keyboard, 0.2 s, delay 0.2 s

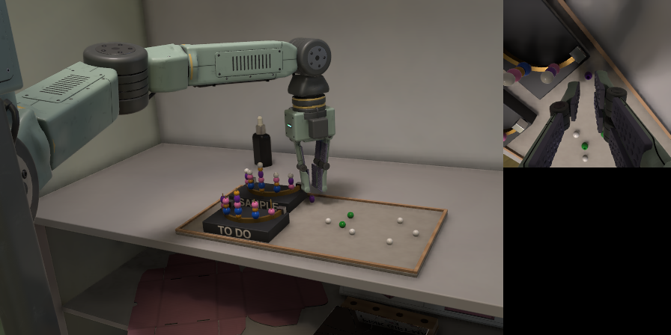R 91 377 1014, 0 100 -1, 94 1 34, 17. Base. Camera 431, -3 32 95, 100 8 0

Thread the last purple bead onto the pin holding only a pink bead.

-
